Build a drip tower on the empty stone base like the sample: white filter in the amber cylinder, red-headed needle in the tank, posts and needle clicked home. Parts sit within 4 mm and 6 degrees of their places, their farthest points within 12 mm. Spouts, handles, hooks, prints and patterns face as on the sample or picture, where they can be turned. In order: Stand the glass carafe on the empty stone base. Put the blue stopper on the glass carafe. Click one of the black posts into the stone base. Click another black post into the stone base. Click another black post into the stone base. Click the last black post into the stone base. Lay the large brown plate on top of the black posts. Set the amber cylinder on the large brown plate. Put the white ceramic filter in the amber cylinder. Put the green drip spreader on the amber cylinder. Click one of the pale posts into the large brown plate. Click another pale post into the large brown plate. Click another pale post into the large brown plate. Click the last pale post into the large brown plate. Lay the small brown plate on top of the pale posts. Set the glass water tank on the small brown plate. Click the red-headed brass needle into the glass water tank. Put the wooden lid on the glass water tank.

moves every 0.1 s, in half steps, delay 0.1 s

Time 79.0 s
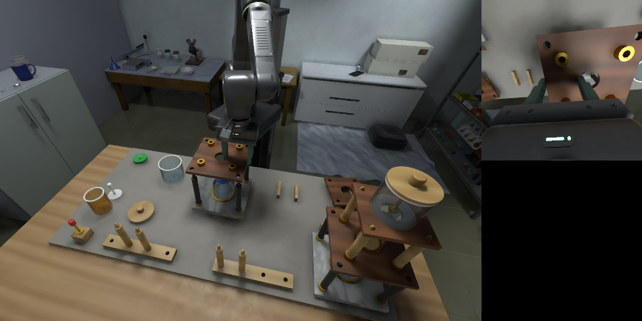C542 R499619371501600500402501521063e508495436

hold
R499500502
R501506502501502502500
R501514502
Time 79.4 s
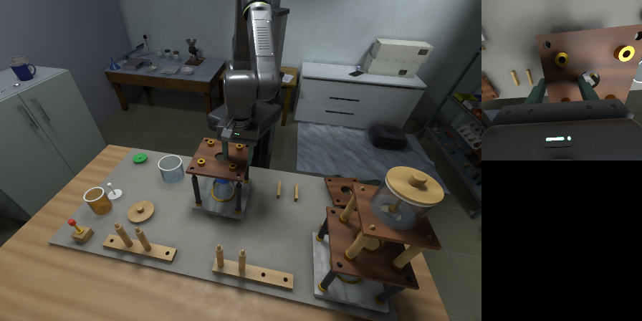C542 R500619371500600499402500521063e508495436

R501524502
R499526502
R499522502
R499516502
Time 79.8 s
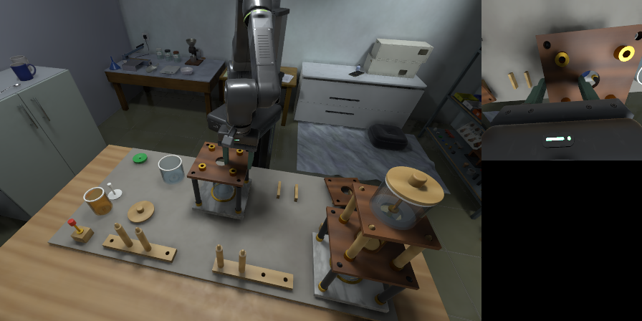C542 R500624371500600499402500521063e509496433

R499516502
R499518502
R499522502
R499524502
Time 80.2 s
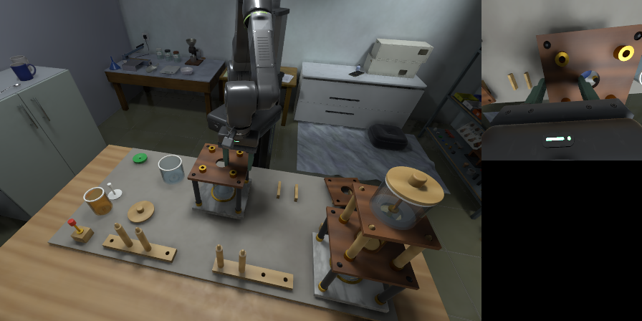C542 R500626371500600501402500521063e509497431

R499524504
R499526502
hold
R499518504
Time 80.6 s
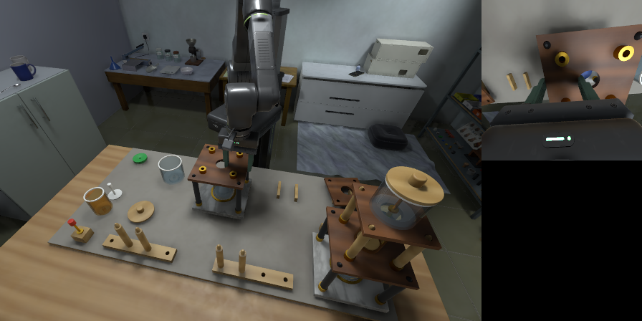C542 R500626371500600499402500521063e509497431

R499508504
R497504503
R499502502
hold
hold
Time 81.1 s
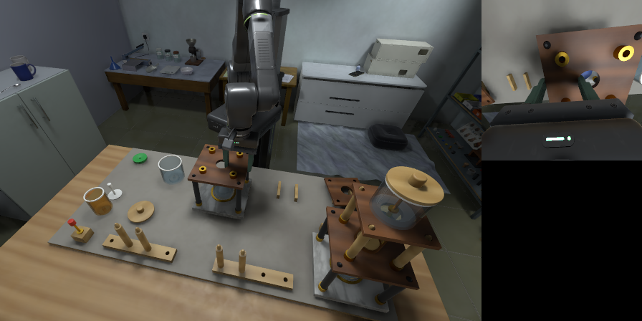C542 R500626371500600499402500521063e509497431

R499498502500500500500
hold
hold
hold
R498500501500500500515
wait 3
R501498502
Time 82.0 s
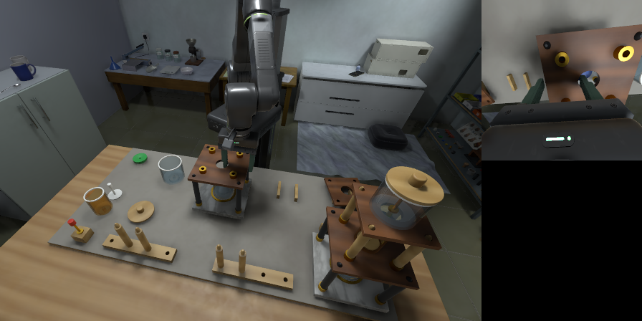C542 R500626371500600499402500521078e509497431

hold
R499494504
R497486505502500499500
R492472502
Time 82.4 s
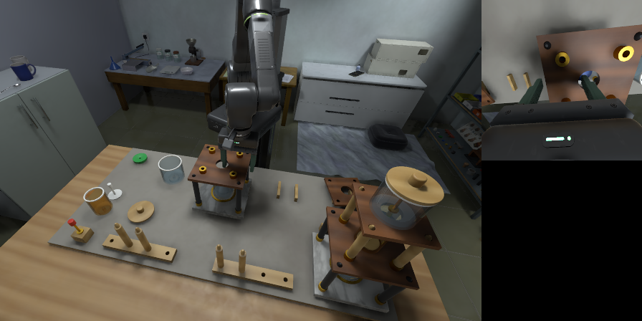C542 R500626371500600499402500521078e509497432

R481456499
R462448498
R438454494
R416468490
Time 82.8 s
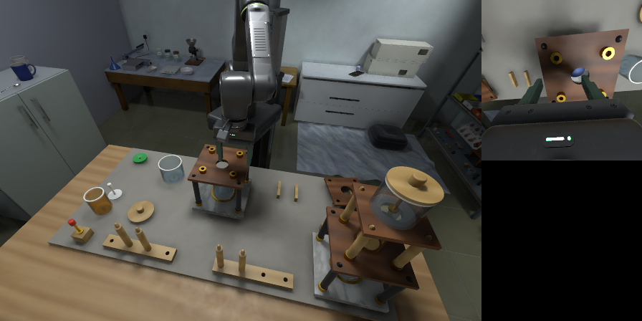C542 R494617371500600499402500521078e505494437

R399486488
R393502488
R391512487
R391514487
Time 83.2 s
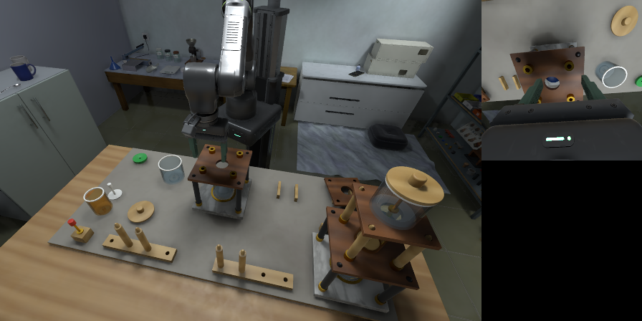C542 R473615368501600500402501521078e496496433

R391518487
R391518489
R391518489501500502500
R393518488
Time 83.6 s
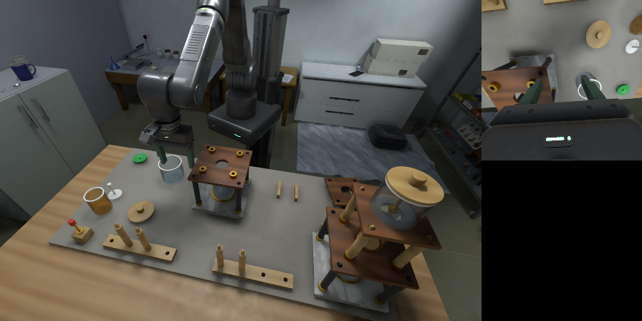C542 R449618365501600500402501521078e484502425

R392520486
R392518486
R393518488
R393518488
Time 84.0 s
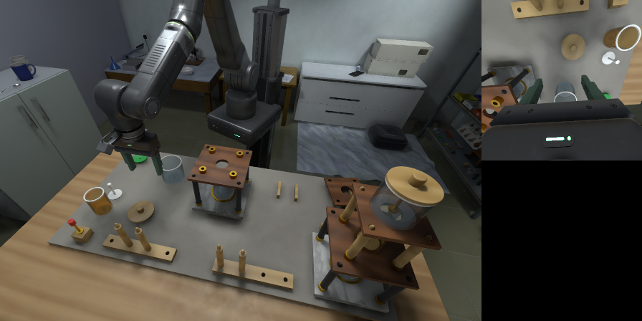C542 R429622362500600500402500521078e474508420

R393518488
R392520486
R395524487
R404532489
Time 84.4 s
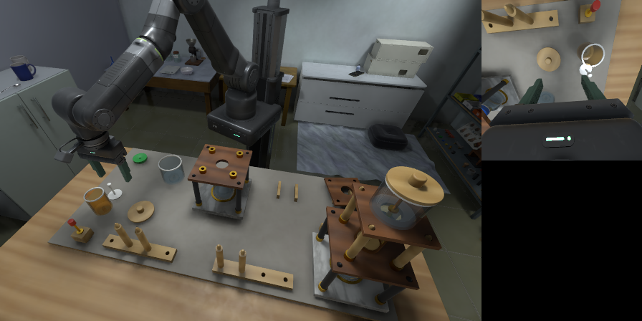C542 R402627358500600500402500521078e457522413

R421540491
R444542493
R470534496
R489524499
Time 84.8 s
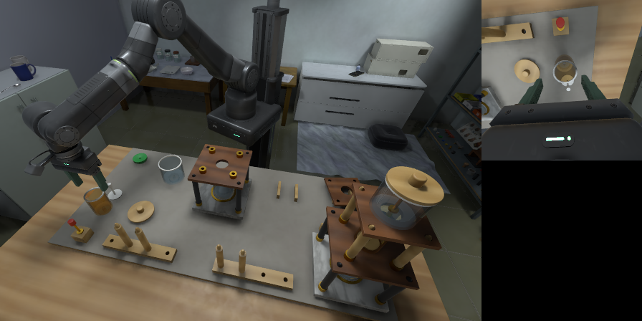C542 R388635356500600500402500521078e449531409

hold
R501502502
hold
hold
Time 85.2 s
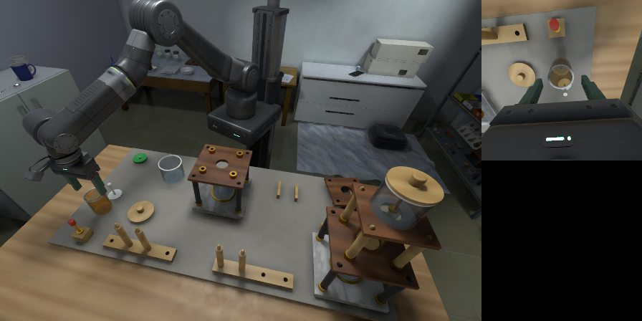C542 R386638356500600500402500521078e448533408

R502498501
hold
R502504501
R504512499
R504524499
R502532501
